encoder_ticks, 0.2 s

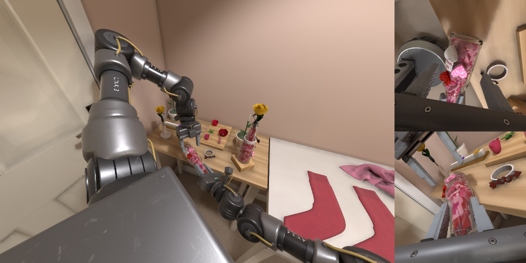R joints 62 -16 -116 85 20 -22 -88, 335 362 51, 13 98 -16, 89 -19 -42, 36. L joints -23 118 2 125 -52 15 38, 348 466 92, -3 -15 -99, 99 -12 -1, 73. Torso joints 621. Base. Head 54 39. Camera 101 70 568, 46 63 -63, 81 -59 0
2759,1867,731,3020,2271,1792,1050,36,1785,3386,2074,3475,1457,2221,2483,73,621,0,0,2048,2662,2493

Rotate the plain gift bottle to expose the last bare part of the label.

2758,1867,731,3020,2273,1793,1049,27,1784,3386,2074,3475,1457,2221,2483,75,621,0,0,2048,2662,2493
